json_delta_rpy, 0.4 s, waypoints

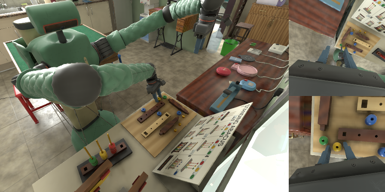R 579 221 26, 37 4 -93, 11 -99 0, 41. L 716 330 364, 0 0 -100, 0 -100 0, 44. Camera 877 -355 675, -41 58 -70, 81 58 0

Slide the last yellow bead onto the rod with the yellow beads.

{"right": {"position": {"x": 0.3, "y": -0.1, "z": 0.3}, "rotation": {"roll": 0.1, "pitch": 0.0, "yaw": 0.0}, "grip": 0.01}, "left": {"position": {"x": 0.0, "y": 0.1, "z": -0.1}, "rotation": {"roll": 0.1, "pitch": 0.2, "yaw": 0.1}}}
